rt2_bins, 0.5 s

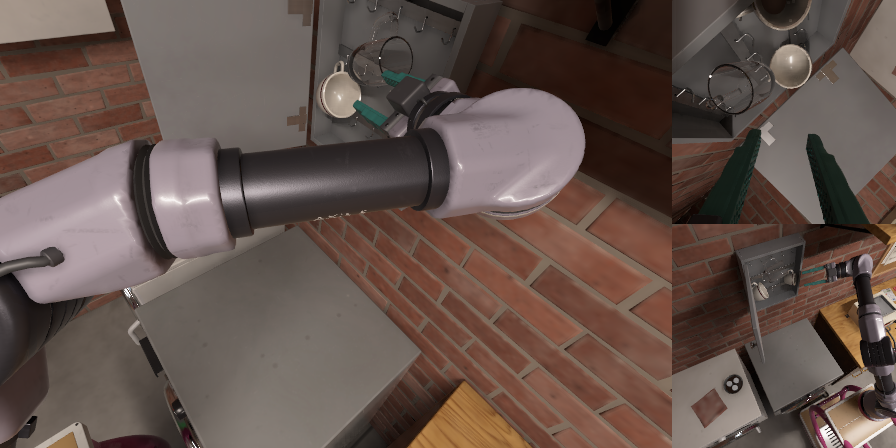R 877 93 701, 36 90 -24, -74 12 -66, 44. Camera 526 -192 903, 51 47 -72, 75 -65 11

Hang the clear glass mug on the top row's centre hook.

0 94 120 130 127 128 128 1
